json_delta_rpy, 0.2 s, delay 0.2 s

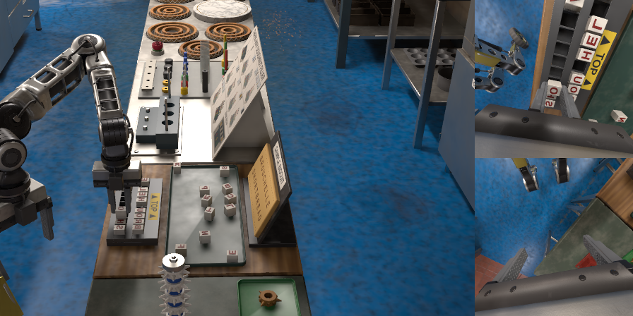R 403 -3 230, 0 0 -100, 0 100 0, 110. L 258 366 61, 1 1 -100, 76 65 1, 25. Base. Camera 1329 -547 1020, -53 68 -51, 78 62 2

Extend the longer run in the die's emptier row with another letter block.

{"left": {"position": {"x": 0.1, "y": 0.0, "z": -7.2}, "rotation": {"roll": 0.0, "pitch": 0.0, "yaw": -0.2}, "grip": 0.00}}
